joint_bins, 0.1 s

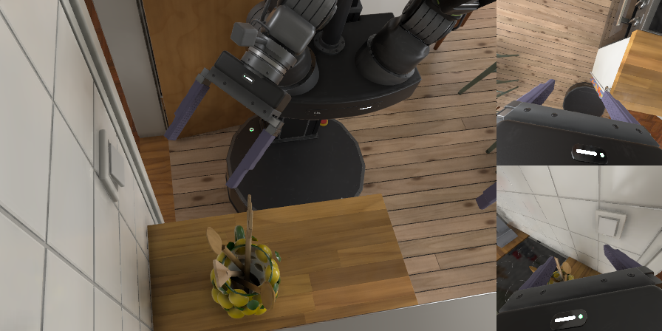R joints -101 47 -128 108 -6 40 28, 484 -405 1277, 54 -63 -55, -75 -66 3, 110. L joints -35 28 -37 78 -4 79 2, 549 199 1067, 0 0 -100, 0 -100 0, 110. Torso joints 540. Camera 792 -417 1834, -45 12 -89, 16 99 5

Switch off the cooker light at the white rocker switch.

132 128 131 127 124 126 135 255 128 128 128 128 128 128 128 255 128
